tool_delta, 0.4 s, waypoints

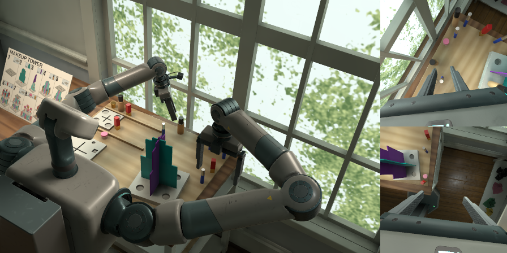R 142 1047 1020, 0 100 0, 86 0 -50, 128. L -17 1214 1539, 29 96 1, 9 -1 -100, 43. Base. Camera 1372, 3 64 77, 100 -5 0

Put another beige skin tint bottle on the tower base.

R500500500 L519460534507500482500 B500500500
